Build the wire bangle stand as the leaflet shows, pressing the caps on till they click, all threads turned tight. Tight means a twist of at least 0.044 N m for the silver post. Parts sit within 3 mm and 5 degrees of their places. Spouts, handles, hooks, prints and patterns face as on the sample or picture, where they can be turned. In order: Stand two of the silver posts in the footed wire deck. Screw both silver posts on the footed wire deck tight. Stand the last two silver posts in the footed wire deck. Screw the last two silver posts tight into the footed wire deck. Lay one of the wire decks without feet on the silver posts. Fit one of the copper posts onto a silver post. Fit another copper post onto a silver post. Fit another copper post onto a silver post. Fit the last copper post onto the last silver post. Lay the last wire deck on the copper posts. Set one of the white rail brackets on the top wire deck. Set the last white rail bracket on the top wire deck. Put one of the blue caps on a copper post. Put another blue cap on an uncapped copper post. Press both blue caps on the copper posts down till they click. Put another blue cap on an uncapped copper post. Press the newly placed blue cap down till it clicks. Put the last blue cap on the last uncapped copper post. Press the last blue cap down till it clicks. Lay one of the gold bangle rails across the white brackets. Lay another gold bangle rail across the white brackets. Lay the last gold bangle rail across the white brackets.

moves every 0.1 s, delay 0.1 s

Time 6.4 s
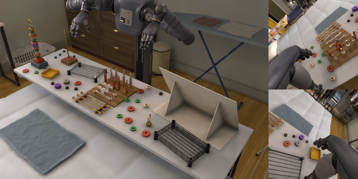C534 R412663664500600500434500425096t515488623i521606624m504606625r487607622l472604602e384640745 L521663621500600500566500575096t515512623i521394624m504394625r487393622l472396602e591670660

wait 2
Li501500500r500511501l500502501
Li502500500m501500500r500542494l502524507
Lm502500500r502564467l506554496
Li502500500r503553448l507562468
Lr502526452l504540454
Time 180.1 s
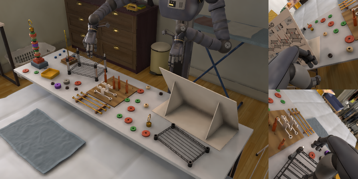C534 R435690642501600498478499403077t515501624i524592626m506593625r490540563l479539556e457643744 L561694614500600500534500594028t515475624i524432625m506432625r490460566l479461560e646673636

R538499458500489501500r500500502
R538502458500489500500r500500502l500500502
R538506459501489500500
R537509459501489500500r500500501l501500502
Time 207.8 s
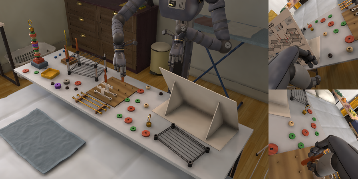C534 R478699602499600500511500401010t515535624i523559625m506560625r491541558l479540552e469654705 L561694614500600500534500594028t515475624i524432625m506432625r490460566l479461560e646673636

R463468528t502512496m499494497r499501499l500501499
R462470529t502513496i499493498l500501499
R461473530t501508498i499495499m500496499r499501499
R460475530i499495498r500501499l500501499
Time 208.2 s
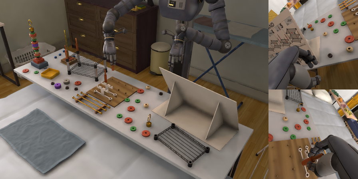C534 R462687614499600500511500401009t515535624i524559625m506560625r490541557l478541551e460647717 L561694615500600500534500594028t515475624i524432625m506432625r490460566l479461560e646673636

R459478531r500502499
R458481532t501508498
R458487532t501507498i499496499m500497499
R460493529t501506498i499497499l500500501
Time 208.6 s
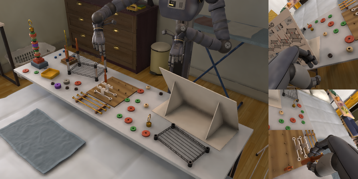C534 R445679628499600500511500401010t515534624i524559625m507560625r490543556l478542551e455641728 L561694615500600500534500594028t515475624i524432625m506432625r490460566l479461560e646673636

R470504522m499498499r500500501
R481513515l501499501
R491517507r500499501
R497514502t502508498i499495499m500497499
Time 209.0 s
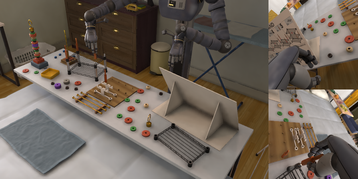C534 R435682635500600500511500401010t515534624i523559625m506560625r490543557l478541552e455640733 L561694615500600500534500594028t515475624i524432625m506432625r490460566l479461560e646673636

R501509500m500496498r500500499
Rt502509497l500501499
Rt501509498i499494498
Rt501508498
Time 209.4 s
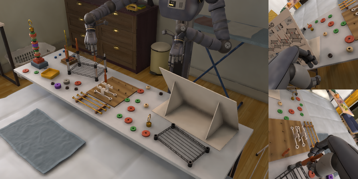C534 R435685635500600500511500401009t516535624i523559626m506560625r490543556l478542551e455641733 L561694615500600500534500594028t515475624i524432625m506432625r490460566l479461560e646673636

Ri499495498m500497499
R499502499499500498500t501507498
R498504498498500496500m500498499
R498507499t500506498r500500501l500499501
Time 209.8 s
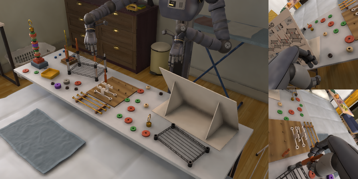C534 R435685634502600499511499401010t515534624i523559625m506560625r490543556l478542551e455641733 L561694615500600500534500594028t515475624i524432625m506432625r490460566l479461560e646673636

R499509500499500498500e500501500
R500511500t500507498
R500510500t501509498m500496499
R501510500t502511497i499494498r500500499
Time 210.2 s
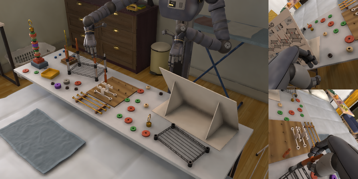C534 R435690634504600498511497401010t515534624i523559625m506560625r490543557l478541552e456642732 L561694615500600500534500594028t515475624i524432625m506432625r490460566l479461560e646673636

R500510500l501501499
R500507500t502509497
Rt501508498i499495499
hold
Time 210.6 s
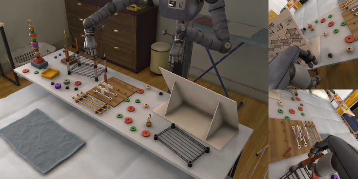C534 R435692634504600498511497401009t515535624i523559625m506559625r490543556l478542551e456643732 L561694615500600500534500594028t515475624i524432625m506432625r490460566l479461560e646673636

R500501500
Rt501506498i499496498m500498499
Rt500502499i500499499m500499499
Rt500499500i500501500m500501500
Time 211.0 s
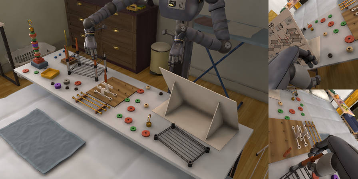C534 R435692634504600498511497401010t515534624i524559625m506560625r490543556l478542551e456643732 L561694615500600500534500594028t515475624i524432625m506432625r490460566l479461560e646673636

Rt500498500i500502500m500502500
Rt500497500i500504500m500504500
Rt500496500i500505500m500505500
Rt500493500i500508500m500507500r500500503l500498504
Rr500499504l500499503
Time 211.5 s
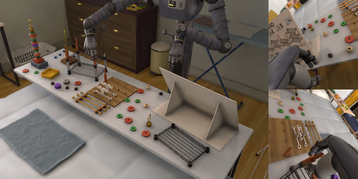C534 R435693634504600498511498401021t515529624i524565625m506565625r490542557l478542551e456643732 L561694615500600500534500594028t515475624i524432625m506432625r490460566l479461560e646673636

Rr500498507l501498506
Ri500501500r500499504l500499503
R500499500r499501503l500500503
R500495500r500500502l500500502
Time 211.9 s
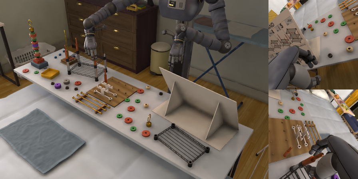C534 R435693634504600498511498401028t515525624i524569625m506568625r490541563l479540556e456643732 L561694615500600500534500594028t515475624i524432625m506432625r490460566l479461560e646673636

R500489500r500500502
R500480500
R502472499500501500500r500500502l500500501
R506469498501503500500r500499501
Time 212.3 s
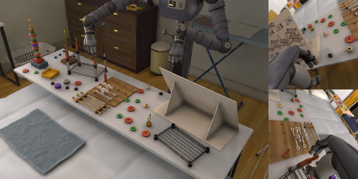C534 R435685634504600498510497401028t515525624i523568625m506568625r490541565l478540558e455641733 L561694615500600500534500594028t515475624i524432625m506432625r490460566l479461560e646673636

R511473496501505501500r500499501
R518486493501507501500l501499501
R523501491501509501500
R525519490501511501500
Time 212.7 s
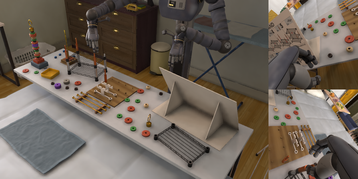C534 R440678632503600499502499400028t515525624i523568625m506568625r490540566l479539559e454639733 L561694615500600500534500594028t515475624i524432625m506432625r490460566l479461560e646673636

R525532489501511502500
R522541491501509501500
R516544494501507501500
R509541497
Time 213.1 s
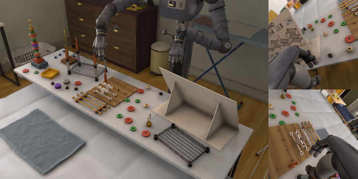C534 R451694628501600500487500401028t515525624i523568625m506568625r490540566l479539560e458647731 L561694614500600500534500594028t515475624i524432625m506432625r490460566l479461560e646673636

R504534499500502501500
R501524500
R500514500
R501506500
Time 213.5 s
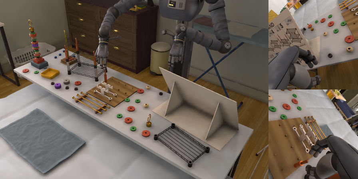C534 R451705627500600500485500401028t515525624i523568625m506568625r490540566l479539560e461651730 L561694615500600500534500594028t515475624i524432625m506432625r490460566l479461560e646673636

hold
R500500500
hold
R500500500
R500504500
R499509500
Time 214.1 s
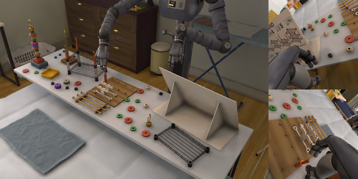C534 R452706627500600500485500401028t515525624i523568625m506568625r490540566l479539560e461652730 L561694615500600500534500594028t515475624i524432625m506432625r490460566l479461560e646673636

R499518500
R500525500
R501529501
R500527500
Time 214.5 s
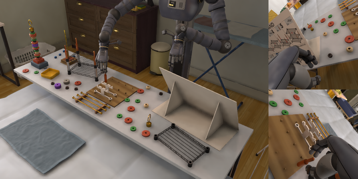C534 R452716627500600500485500401028t515525624i523568625m506568625r490540566l479539560e464655729 L561694615500600500534500594028t515475624i524432625m506432625r490460566l479461560e646673636

R500520500499500500500
R500513500
R500507501
R500502500
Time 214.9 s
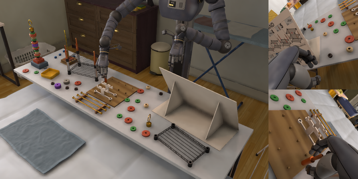C534 R451722627500600500485500401028t515525624i523568625m506568625r490540566l479539560e466657728 L561694615500600500534500594028t515475624i524432625m506432625r490460566l479461560e646673636

hold
hold
Rt500504500i500496500m500497500
Ri500495500m500491500
Rt500504500i500495500m500494500
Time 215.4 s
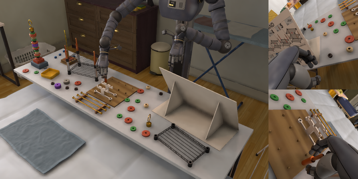C534 R451722627500600500485500401023t515528624i524566625m506566625r490540566l479539560e466657728 L561694615500600500534500594028t515475624i524432625m506432625r490460566l479461560e646673636

Rt500504500i500495500m500496500
Ri500495500m500497500
Rt500503500
Ri500499500m501500500
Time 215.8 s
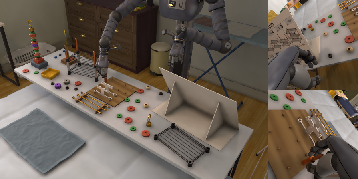C534 R451722627500600500485500401013t515531624i524560625m506560625r490540566l479539560e466657728 L561694615500600500534500594028t515475624i524432625m506432625r490460566l479461560e646673636

Rt500505499i500498499m500499499l500500499
Rt501510497i499495498m500496498r500500497l500500498
Rt501513496i499493498m500494498l501500497
R500499500m500494498r500500497
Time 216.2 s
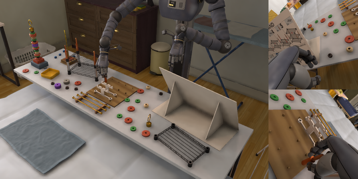C534 R451722627500600500485500401010t515534624i524559625m506560624r490540564l479539558e466657728 L561694615500600500534500594028t515475624i524432625m506432625r490460566l479461560e646673636

R500494500r500500497l501501497
R500487500i499493498m499494498r500500497
R500475500t501512497r500500497l500500498e491489504
R500464500r500500497l500500498
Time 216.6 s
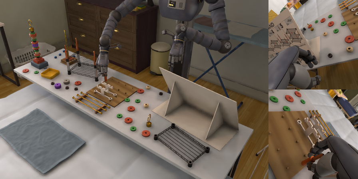C534 R451717627500600500485500401009t515534624i524558625m506559625r490540561l479540555e464655729 L561694615500600500534500594028t515475624i524432625m506432625r490460566l479461560e646673636

R500454501
R500449503500499500500t501511497i499494498r500501497l500501498
R499447511500495500500t501509497i499495498m500496498l500501498
R498450520501492499500t500506498i499496499m501497499
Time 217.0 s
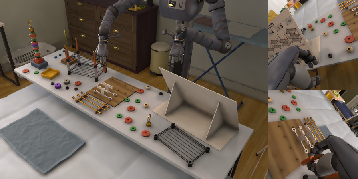C534 R451696629500600499488499401009t515534624i524558625m506559625r491541558l479540552e458647733 L561694614500600500534500594028t515475624i524432625m506432625r490460566l479461560e646673636

R497456531501488500500t500505498i499497499m501498499r499501499l500501499
R496463539500484500500r499502500l500501500
R496472545500482499500t500505499
R496479546500481499500t501507498m499496499
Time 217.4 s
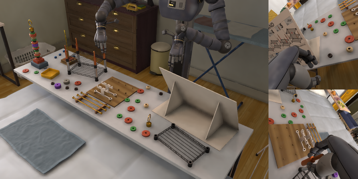C534 R450680644500600500509500400010t515533624i524558625m507559625r490542557l478541552e454635747 L561694615500600500534500594028t515475624i524432625m506432625r490460566l479461560e646673636

R496489546501481500500t501511497i499495498m499495498
R495498544501482500500r500501499
R496508534500486499500m500495498l500500499
R497516522500491499500t501510497
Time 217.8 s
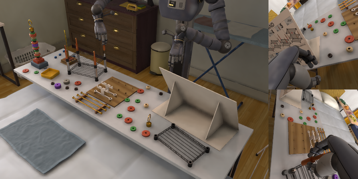C534 R448678661499600500531500405009t515534624i524558625m506559625r490543557l478541552e453625759 L561694615500600500534500594028t515475624i524432625m506432625r490460566l479461560e646673636

R499518511
R500515504
R500508500
hold
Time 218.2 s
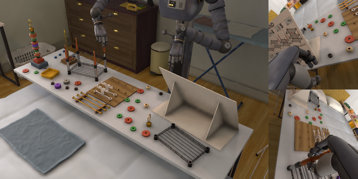C534 R448684665500600500536500407009t515534624i524558625m506559625r490543556l478541551e454623762 L561694615500600500534500594028t515475624i524432625m506432625r490460566l479461560e646673636

hold
hold
R500503500499500501500t501509498
R500507500498500501500
R501509500
